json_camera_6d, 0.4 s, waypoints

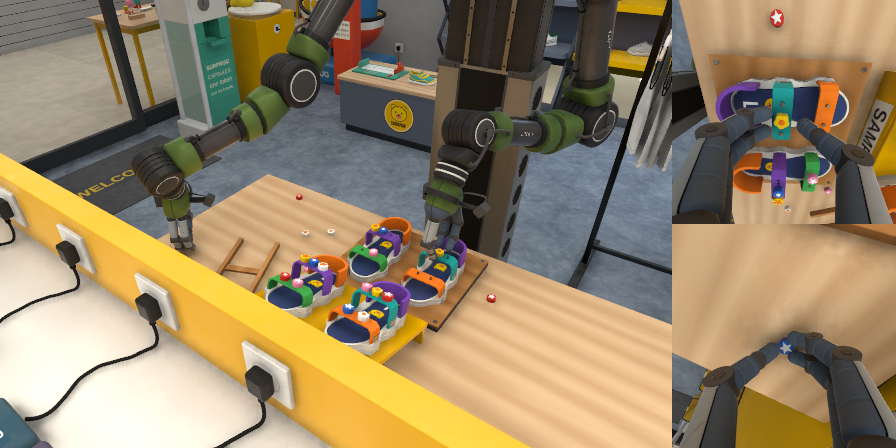R -345 40 1139, 3 82 57, 5 57 -82, 8, tips 0 -13 144, 12 12 146, -12 11 146. L 204 47 970, 4 82 57, -64 46 -62, 27, tips 0 23 145, 12 -21 147, -12 -21 147. Base. Camera 691, -3 -82 -57
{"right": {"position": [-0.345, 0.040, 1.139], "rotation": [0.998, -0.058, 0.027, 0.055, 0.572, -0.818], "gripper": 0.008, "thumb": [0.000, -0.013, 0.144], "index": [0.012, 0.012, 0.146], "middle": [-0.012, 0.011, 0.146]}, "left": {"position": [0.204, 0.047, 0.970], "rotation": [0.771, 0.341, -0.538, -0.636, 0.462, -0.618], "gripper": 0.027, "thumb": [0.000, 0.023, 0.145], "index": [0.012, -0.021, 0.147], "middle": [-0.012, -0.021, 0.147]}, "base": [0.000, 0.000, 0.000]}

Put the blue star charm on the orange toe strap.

{"right": {"position": [-0.345, 0.040, 1.140], "rotation": [0.998, -0.058, 0.026, 0.055, 0.572, -0.818], "gripper": 0.000, "thumb": [0.000, -0.006, 0.141], "index": [0.012, 0.006, 0.144], "middle": [-0.012, 0.005, 0.144]}, "left": {"position": [0.209, 0.034, 0.960], "rotation": [0.837, 0.294, -0.462, -0.548, 0.473, -0.690], "gripper": 0.032, "thumb": [0.000, 0.025, 0.145], "index": [0.012, -0.024, 0.146], "middle": [-0.012, -0.024, 0.147]}, "base": [0.000, 0.000, 0.000]}
